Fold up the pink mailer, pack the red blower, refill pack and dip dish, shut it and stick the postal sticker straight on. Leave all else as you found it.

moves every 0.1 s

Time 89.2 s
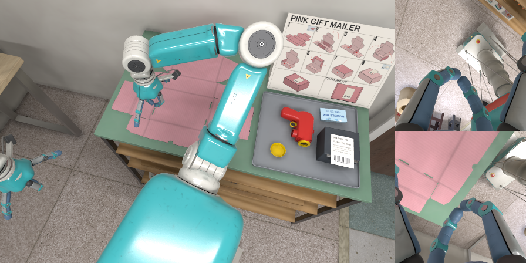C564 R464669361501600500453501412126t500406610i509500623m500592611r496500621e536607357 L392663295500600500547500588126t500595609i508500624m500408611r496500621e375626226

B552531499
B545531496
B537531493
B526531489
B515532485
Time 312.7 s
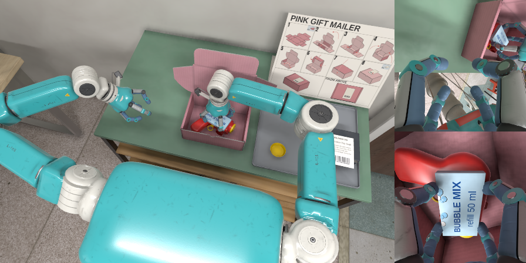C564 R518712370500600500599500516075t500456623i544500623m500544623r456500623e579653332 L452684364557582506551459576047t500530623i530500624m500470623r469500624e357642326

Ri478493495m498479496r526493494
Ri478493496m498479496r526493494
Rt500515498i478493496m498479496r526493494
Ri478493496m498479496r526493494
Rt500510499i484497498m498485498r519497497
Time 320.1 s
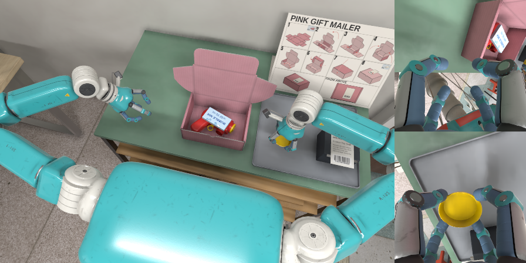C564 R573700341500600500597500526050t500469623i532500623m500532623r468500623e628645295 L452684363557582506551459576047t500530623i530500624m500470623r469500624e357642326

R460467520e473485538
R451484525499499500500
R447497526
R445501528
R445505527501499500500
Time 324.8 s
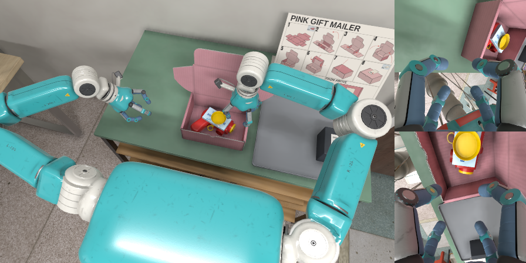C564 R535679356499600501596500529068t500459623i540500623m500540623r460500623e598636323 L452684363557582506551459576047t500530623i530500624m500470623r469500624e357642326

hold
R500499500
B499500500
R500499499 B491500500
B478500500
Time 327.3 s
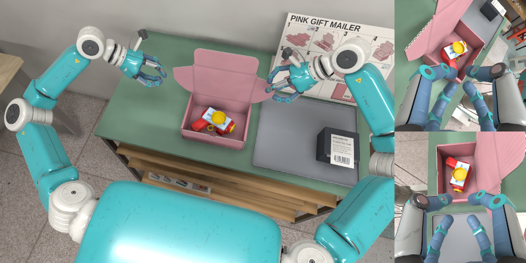C564 R557652362437576516572549549032t500477623i523500623m500523623r477500623e616644296 L472653377578562494558425469020t500518621i514500620m500485620r486500620e379656344

R501484541506495517500t500506498i492500497m500492497r508500497 L539474539525530492500t500504502
R492490540505497513500t500502499i497500499m500498499r503500499 L540484539521525493500
R488493536504498510500t500505499i493500498m500493498r507500498 L538490536517520494500
R489495527503498507500t500498501i503500502m500503502r497500502 L529494527513515496500
R494497513t500497501 L514497513507507498500
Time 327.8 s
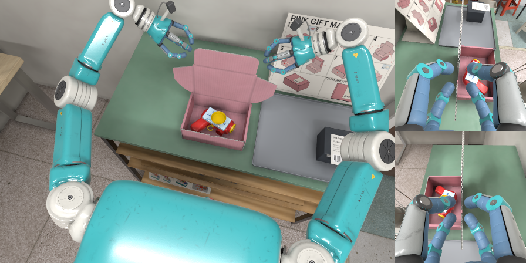C564 R554647381421559516556560557023t500482622i517500621m500518621r483500621e602645308 L491645395579557480527438427029t500522623i521500623m500479623r479500623e412650356

R498498502
hold
hold
Ri501500500
R499500499 L501500499
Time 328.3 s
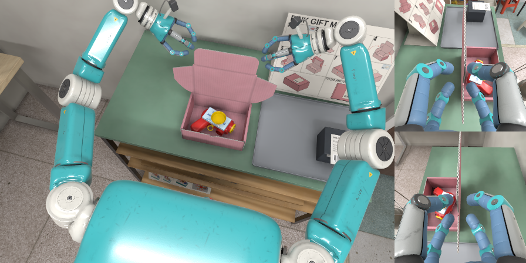C564 R554647384420558517555560558030t500478623i521500623m500521623r479500623e602645309 L493645398579557480524440424030t500522623i521500623m500479623r479500623e414649356

R490505500 L509506495
R481512501 L520514490
R475516502501501500500 L526518488
R475516502502500500500 L525517488502501499500
R484509500509494498500 L515510491510507497500
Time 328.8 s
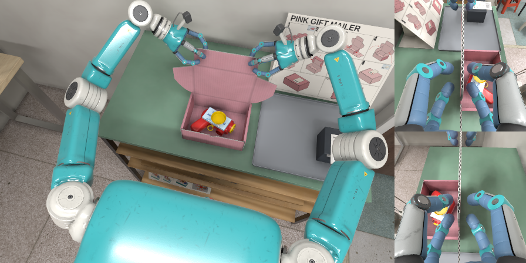C564 R544654385420557518555559559030t500478623i522500623m500521623r479500623e600650310 L503653393580557480523441423030t500522623i521500623m500479623r479500623e416655357

R495502499518487496500 L505502497518513496500
R499499499523484495500 L500499499521516495500
R500499499523484495500 L500498498523516494500
R499498494525488494500 L498499494525512494500
R497499488527493493500 L497500489527508494500
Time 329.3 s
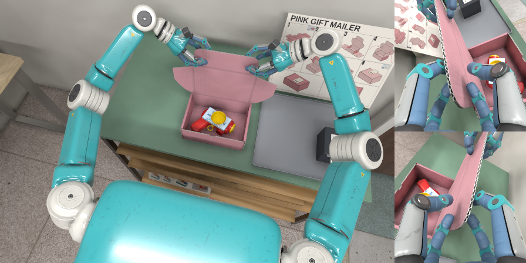C564 R542655384421557521540524588030t500478623i522500623m500521623r479500623e601653310 L504654392580557483497476403030t500522623i522500623m500479623r479500623e416658357

R497499484527495493500 L496499485527506494500
R497500485527495493500 L496500485528505494500
R497502485528496493500 L496502485528503494500
R496503483528498493500i499500500 L496504483527502494500
R496503481527500494500 L495504481527501493500
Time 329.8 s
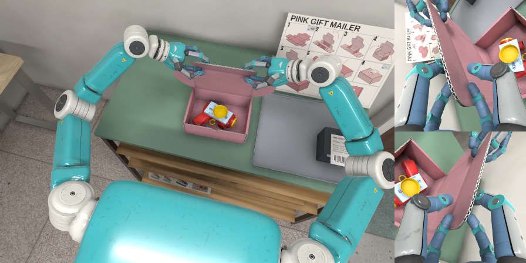C564 R541656377426551544534472590030t500478623i522500623m500521623r478500624e613662299 L503655385585552506490528405030t500522623i522500623m500479623r478500623e402666353

R496505482527500494500r501500499 L495505482527501493500
R496508483530500493500 L496509483530501493500
R497510484533500492500 L496511484533500492500
R497512483534500492500 L496513482534500492500i498500499
R497511483534500492500 L496514482534501492500
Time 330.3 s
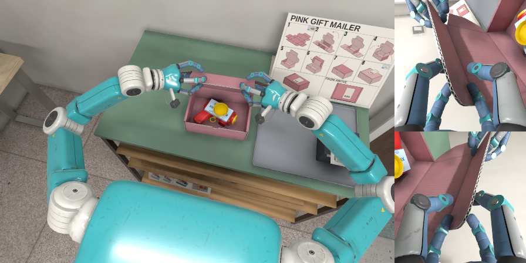C564 R539661368432528567526424559030t500478623i522500623m500521623r478500623e621674285 L501660376591528530498577436030t500522623i523500624m500479623r479500623e390679345

R497511486533500492500i499500499 L497514485532501493500e488538477
R498512490532500493500 L497515489530501493500i497500499
R499512492531500493500r502500499 L498516491530500493500
R499511492527501494500 L498516492527500493500i496500499
R500503496507501503500 L499508497504499495500
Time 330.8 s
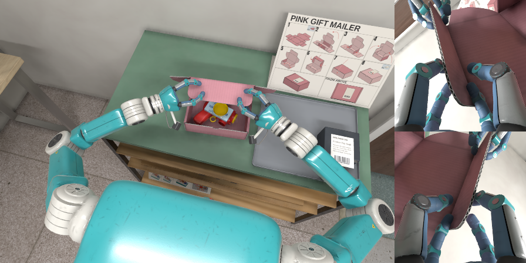C564 R537668363433499574515402512030t500478623i522500623m500521623r478500623e620692273 L499666371593498537509598483030t500522623i523500624m500479623r479500623e385697332

R501494502483501514500i499500500 L501499503478499496500
R502489506471501519500 L502494506465499497500i496500498
R502489506469500520500 L501493507462499497500
R501489505468500520500r499500500 L501492507461499497500
R502489504468501520500i501500500 L500490506462499497500
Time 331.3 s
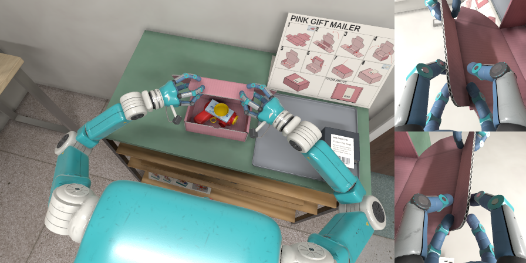C564 R538665365434507575541420544030t500478623i521500623m500521623r479500622e617692279 L500664373592507538517580443030t500522623i521500623m500479623r478500623e392698336

R513483498465502518500r500500501 L488482505461498500500
R525477493462502515500 L473476506459497504500
R532479497461504508500 L469478512460495510500i499500500
R534486506460506502500 L472484521463493516500
R535491514459507497500 L475490528465491521500i500500501
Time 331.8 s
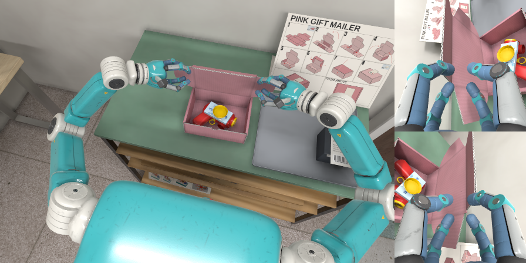C564 R551656365435544561562484577030t500478623i522500623m500521623r479500623e622673285 L488656379586545526521516403030t500522623i519500622m500479623r478500623e391679345

R535493518459508494500 L476493531466490523500i502500501
R532494518462507494500 L478494530469491522500
R530496517465507494500 L479495528471492520500e528460515
R521507516469506494500 L488506523475493518500
R506524516474505495500 L502524516479494515500
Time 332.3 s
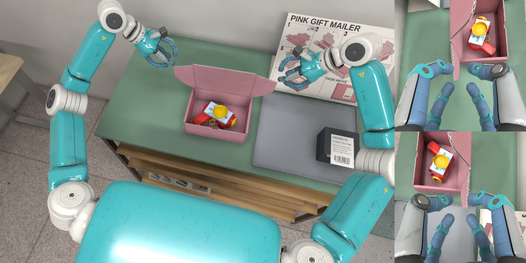C564 R568657374447581524572528564030t500478623i522500623m500521623r479500623e611649301 L477656394559581499538471412030t500522623i521500623m500479623r478500623e403656354

R497528512483504497500 L508528509486495511500
R498515506493502498500 L505515504
R500502500
hold
hold
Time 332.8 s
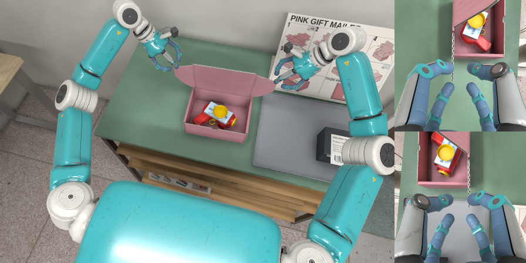C564 R567664377450586512575535556030t500478623i522500623m500521623r479500623e605649306 L479664396551586491545465418030t500522623i521500623m500479623r478500623e409655356

R500502506507499499500 L498502503507499498500
R499505511513497497500 L497506504512498497500
R494512509509498498500 L503513502509498498500
R489519507 L511519500
R487524506501500500500 L516523500
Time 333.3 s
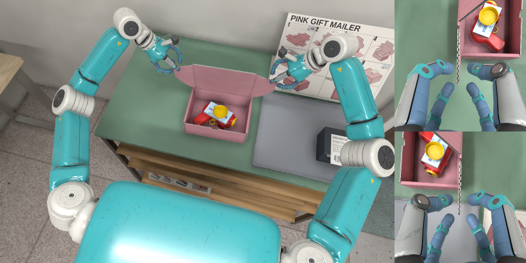C564 R565670382452585521574526562030t500478623i522500623m500521623r479500623e606653306 L480670398553585502546473415030t500522623i521500623m500479623r478500623e405660355

R487521505500502500500 L514521500499498500500
R491512502494510503500 L508512499494490499500
R496502500489519505500 L503503498488481499500
R500498499487524506500 L500499499486476499500
R500498498487525507500 L500498498486475499500
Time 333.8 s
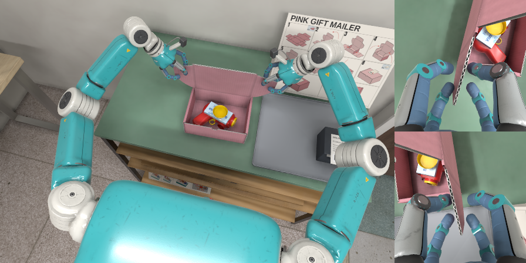C564 R562676383452585522584538538030t500478623i522500623m500521623r479500623e605656307 L484676399553584503564461434030t500522623i521500623m500479623r478500623e407663355

R498499494490529507500 L500498495489473498500e495506498
R496498491494533506500e516511485 L500498491492470497500e490510496
R494498488496536506500 L500498488493468496500
R493498488497536507500 L501498488494467496500
R491499489498535506500 L503499487496467496500m500501499
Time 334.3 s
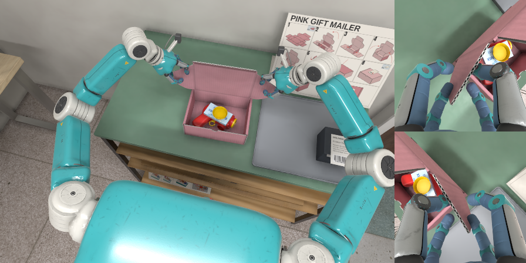C564 R560676380461583540584550480031t500478623i522500623m500523623r479500623e612659300 L485676395552583519585450485031t500522623i521500623m500478624r478500623e402667353

R490500490499533505500t500500501 L506500486498468496500
R488500490500533505500m500499500 L507500486499468497500
R488500491500533505500 L508500486499468497500e512505502
R487500494500532504500t500501500 L510500488499468496500t500499501m500501500
R485500496500533504500 L511500490499467496500
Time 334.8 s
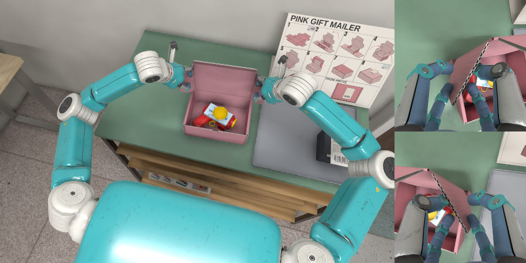C564 R554677375485581557554555436031t500478624i522500623m500522623r479500623e612658300 L488676389538581546575445536031t500522623i521500623m500478623r478500623e406669353

R485500497501533504500 L512499491499467496500e528492506
R486500498501532504500e475502521 L513500492499468496500e526480507
R487500500501530504500t500502499 L512500494499470497500t500498499e524472507
R488500502500528504500 L511499496499473497500e524472505
R489500503500526503500e475487517 L511499497499474497500m500501500e526475502
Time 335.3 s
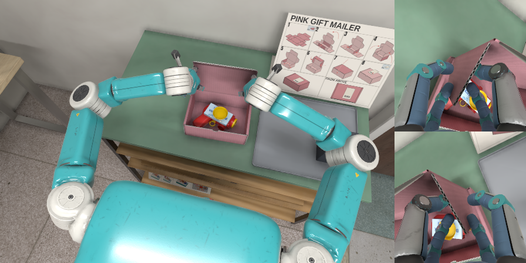C564 R547677375514580559508558419031t500478624i522500623m500522623r479500623e599658311 L494677385512580559541442570031t500522624i521500623m500478623r478500623e420658357

R490502501503524502500e482479512 L510501496502476496500e525478500
R490512488516517500500e496484503 L504511485514483494500t500499499e509483500
R491524475528510497500e506492497 L497523474527491492500m500502500e499489500
R493530472531505496500t500501499e503495498 L495528472531496491500e505492500
R495530477528502496500e494497503 L496528477527498491500t500498499e515493499
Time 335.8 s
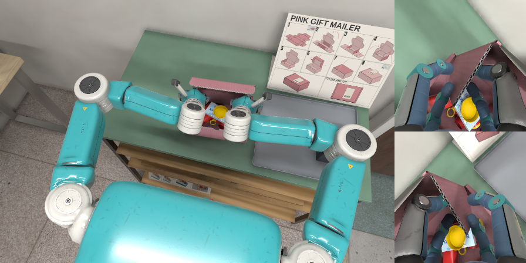C564 R542685368533555577490583445030t500478623i522500623m500521623r479500623e595650313 L496684377503555583515417554030t500523623i521500623m500479623r478500623e426649357

R497519487517500498500t500502499e493499504 L497518488516499494500e512497499
R499507496 L499506497e507500499
L499501500
hold
R501499499500500499500t500504500i496500500m500496500r505500500
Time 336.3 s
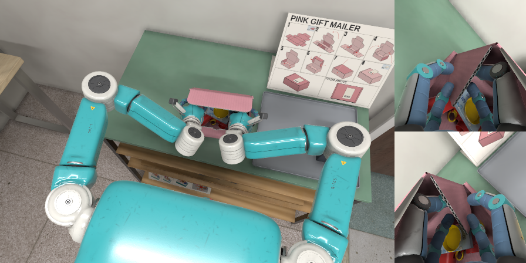C564 R542689365534542584492590458030t500478623i522500623m500521623r479500623e593650314 L495689374505542591510410541030t500522623i521500623m500479623r478500623e430648357

R502501498499495493500m500495500r506500500e500485499
R502502497497489486500t500504500i496500500e498469499
R503503497496487482500t500506499i495500500m500494499r506500499e493461499 L500499500t500498500m500501499
R504503497496487481500m500494499r506500499e491464498
R504501497496486480500t500505500i495500500m500494500r506500500e495472496
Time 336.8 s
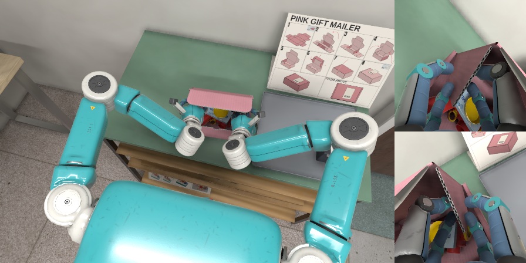C564 R543690364529539587518587455021t500482623i517500623m500517623r485500623e591635314 L495689374504542590510410542030t500522623i521500623m500479623r478500623e430648357

R504500497496486479500t500505500i495500500m500495500r505500500e497480496
R503499497495487478500i495500500m500495500r505500500
R502498498495488479500t500505500i495500500m500500499r506500500 L499499499500501501500m500499500
R501498499497493487500t500505500i495500500r505500500 L497500499502507508500e499484499
Rt500505500i497500500m500501499r501500499 L495500499504514516500e498464497
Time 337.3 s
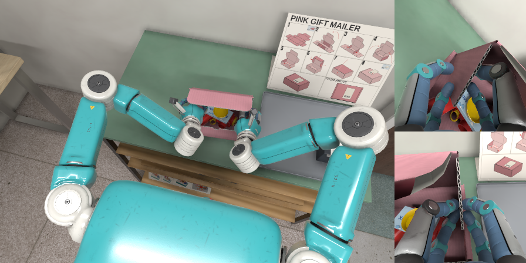C564 R545691363522536591561568458010t500490623i511500624m500513623r492500624e590626312 L495689374506542591517410540029t500522623i521500623m500479622r478500623e429645357

Rt500505500i500500499r500500499 L493499499504517520500e499458494
R499499499500500500500t500506500 L493499499504517521500e500459492
Rt500503498i494500497m500497499r505500498 L494497497504515521500t500501500m500499501e502467492
Rt500506495i487500494m500491495r511500494 L495496495504514522500e501475493
Rt500510492i481500490m500485492r517500490 L496495495504513521500
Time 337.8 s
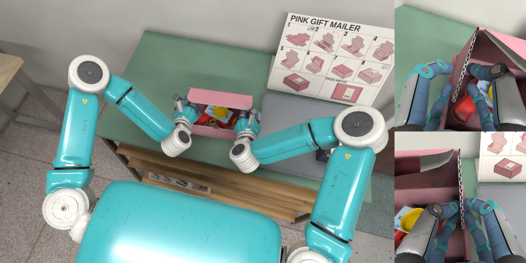C564 R545691363522536591561567458007t500492624i511500623m500512622r493500623e589626312 L492689373518539590561423522030t500521623i521500623m500477623r478500623e430626353

Rt500511493i481500490m500485492r518500489 L493494494504511520500
Rt500510494i484500491m500489494r516500490 L480490488502504515500m500501500
Rt500511494i483500491m500488494r517500490 L468487485497497509500
Rt500507496i488500494m500493497r512500493 L466489498486500502500
Rt500509495i488500493m500492496r515500491 L466493514476505497500e416482483
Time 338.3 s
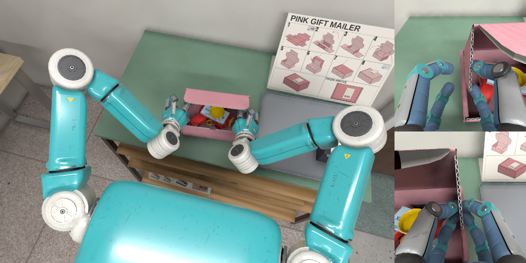C564 R542690363519536591561568460004t500492623i508500623m500509621r493500623e588626312 L482685369518549585578440518039t500531625i521500623m500478624r472500625e419617349

Rt500511494i485500491m500489494r517500490 L467493522471506495500t500492498e411489475
Rt500513493i484500490m500489493r519500489 L470491524468504495500t500480495i495500498m500506498r507500497e426495472
Rr519500488 L476489522475500495500t500470493i489500495m500512495r511500495
Ri486500491 L481490516488496495500t500461491i484500493m500517492r516500493
Lt500460491r512500495
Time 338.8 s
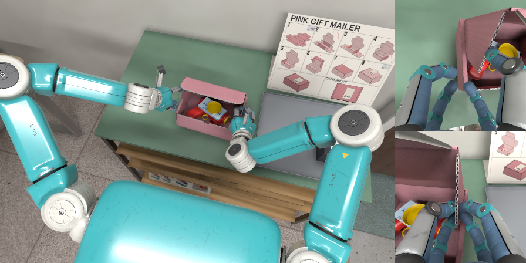C564 R539689364517535592561569462003t500490624i506500622m500507620r491500624e587626313 L476683374532579552580448530048t500550627i512500619m500488619r487500619e393612340

Li493500497m500507497r507500497
Lm500502499r502500499
Li498500499
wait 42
Lt500482498
Lt500504498
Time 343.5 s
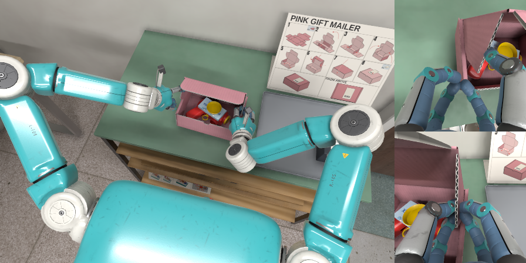C564 R539689364517535592561569462003t500490624i506500622m500507620r491500624e587626313 L476683374532579552581449529044t500550627i508500617m500493617r492500617e392612340

Lt500504498
Lt500497499
Lt500497500
Lt500502500
hold
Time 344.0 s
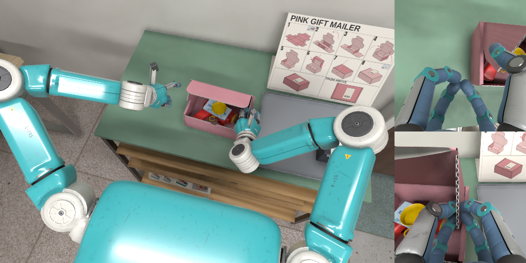C564 R544690363522536591561567459003t500491624i507500622m500508620r492500624e589626312 L472683377530579554577447535051t500557624i508500617m500493617r492500617e389613338

hold
hold
L509499496
L518500492
L522501491
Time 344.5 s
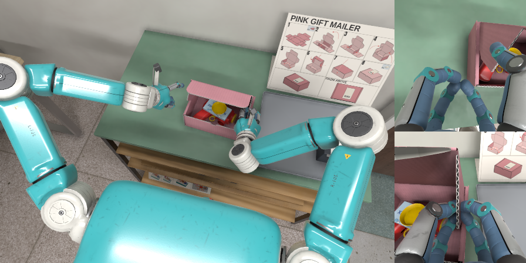C564 R544690363522536591561567458003t500492624i507500622m500508620r492500624e589626312 L475683375530579554576446536052t500558625i508500617m500493617r492500617e393613340

Rt500512493i485501490r518501489 L519501492
L511500495
hold
hold
L501499499t500499500
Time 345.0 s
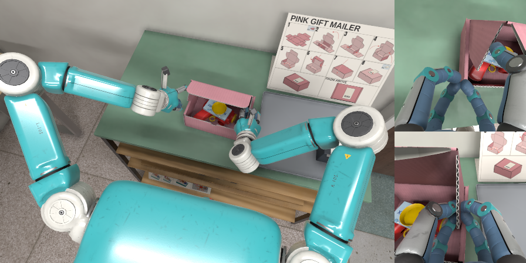C564 R544690363522536591561567458003t500492624i507500622m500508620r492500624e589626312 L481684374530578554576446536052t500558625i508500617m500493617r492500617e398613343

R500500499i485501490m501489494r518501489 L499498501t500492499i514500506m500486506r487500506
R499504497i485501490m501489494r518501489 L488496509498501500500t500484499e487498493
R498508495i485501491m501489494r518501490 L478494521494501500500e478500490
R498510495i485502490m501489493r518502489 L489490535488503500500t500489499e486511500
R499511495i484502490m501489493r518502489 L507488545481506501500t500489499e505522514
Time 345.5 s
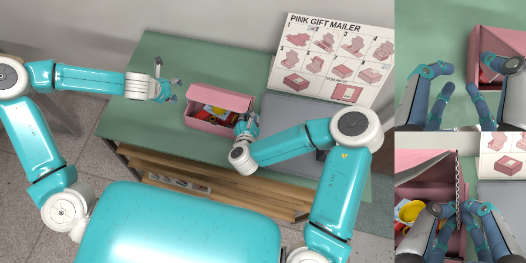C564 R544693362522536591561567458003t500492624i507500622m500508621r492500624e588629313 L475682380531582549577449538050t500543624i520500623m500480623r480500623e392615341

R499511496i484502490m501489493r518502489 L516488544480507500500t500488500e521523520
R500510497i484502491m501488493r518502489 L516488538482507499500t500488500
R500508497i484502491m502488493r518502489 L515488536483506500500t500488500
R500507498i484502491m502488493r518502489 L524491528484505500500t500498499i497500499m500503499r503500499
Rt501511493i484502490m502488492r518502489 L538493517485505499500t500496498i491500496m500509496r509500496
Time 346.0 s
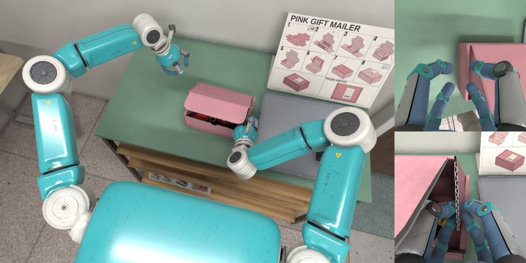C564 R543698360522535591561568459003t500492624i507500622m500508621r492500624e587632315 L485677402535593510582465545033t500526623i521500623m500479623r479500623e410625352

Ri484502490m502488492r518502489 L547495503488504499500t500498499i499500499m500501499r501500499
Rt501511494i484502490m502488492r518503489 L552499488492503500500t500493499i495500498m500505498r505500498
Rt501511494i484503490m502488492r518503489 L554501479495501500500t500491497i492500496m500508496r508500496
Ri484503490m502488492r518503489 L554502476496501500500t500490496i488500494m500512494r512500494
Ri484503490m502488492r517503489 L552503475497501500500t500503502i506500503m500494503r494500503
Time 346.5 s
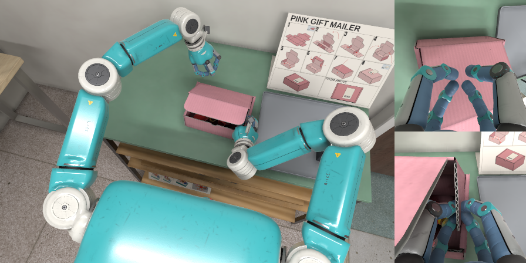C564 R543698360522535591561568459003t500492623i507500622m500508621r492500624e587633315 L513677396535593492584472546014t500517620i510500618m500490618r490500618e439631353

Rt501510494i484503490m502487492r517503489 L548505475497501500500t500505504i511500505m500488505r488500505
Rt501510494i484503490m502487491r517503489 L536508476497501500500i512500505m500488505r488500505
Rt501510494i484503490m502487491r517503489 L515513479
Ri484503490m502487491r517503489 L500512485
Rt501510495i484503491m502487492r517503490 L496506493
